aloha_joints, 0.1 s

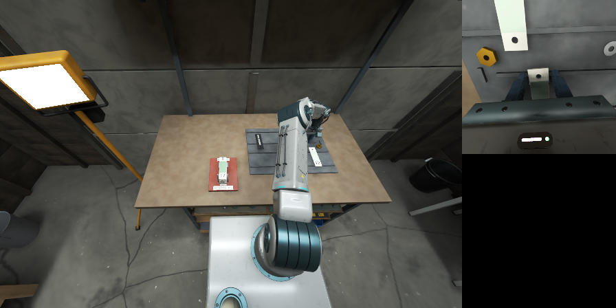R joints 9 77 -44 60 51 61 125, 643 -314 28, 0 0 -100, -5 100 0, 45. Torso joints 554. Base. Camera -3 148 796, 59 -2 -81, -3 -100 0
[0.149, 1.343, -0.772, 1.050, 0.897, 1.061, 2.173, 0.41, 0.554, 0.000, 0.000, 0.000]

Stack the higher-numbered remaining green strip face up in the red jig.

[0.149, 1.343, -0.772, 1.049, 0.897, 1.061, 2.173, 0.27, 0.554, 0.000, 0.000, 0.000]
